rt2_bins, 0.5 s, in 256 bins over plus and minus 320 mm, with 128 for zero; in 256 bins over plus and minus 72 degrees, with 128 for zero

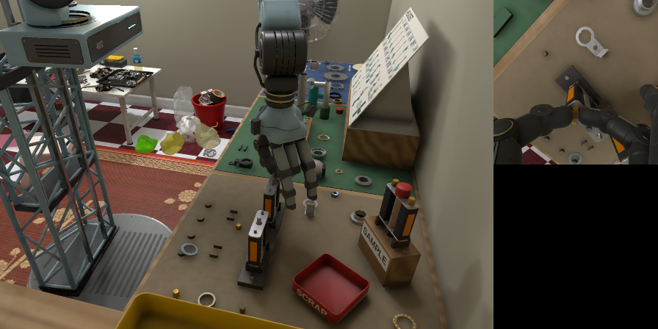R 618 -207 881, 0 -1 -100, 61 -80 1, 6, tips 0 -16 158, 30 94 177, 0 13 160, -30 99 175. Base. Camera 634 -916 1359, -10 84 -54, 99 12 0

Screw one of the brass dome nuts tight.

0 128 128 128 129 128 170 232 128 125 128 128 128 128 128 132 129 128 128 128 128 128 128
